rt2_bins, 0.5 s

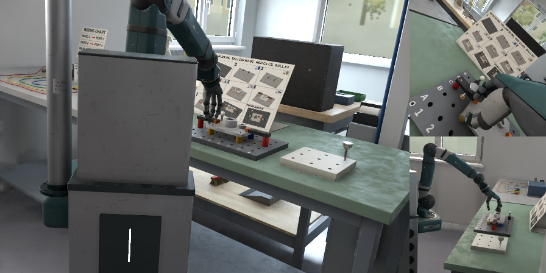R 454 -224 938, 0 0 -100, 85 -53 0, 38, tips 16 20 125, 21 71 125, 5 76 126. Base. Camera -976 -54 1272, 96 -10 -28, -8 -99 9

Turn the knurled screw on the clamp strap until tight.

0 127 154 134 128 128 142 148 128 128 128 128 130 128 128 129 128 128 128 128
